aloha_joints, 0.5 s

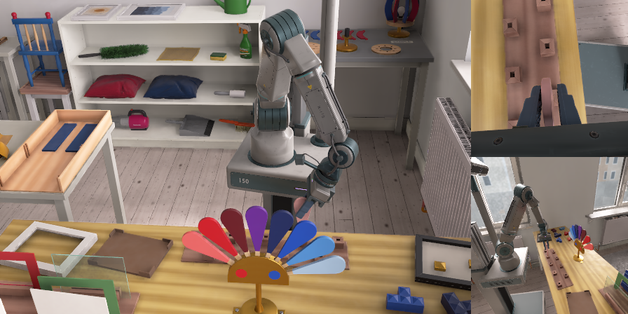R joints -17 27 32 130 -45 57 -17, 349 159 127, 9 -47 -88, -98 -19 0, 19. Torso joints 535. Base. Camera 1543 388 1025, -81 -28 -51, -31 95 -4
[-0.294, 0.468, 0.557, 2.269, -0.790, 0.986, -0.303, 0.17, 0.535, 0.000, 0.000, 0.000]

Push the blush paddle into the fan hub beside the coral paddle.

[-0.294, 0.467, 0.557, 2.267, -0.789, 0.988, -0.306, 0.00, 0.535, 0.000, 0.000, 0.000]
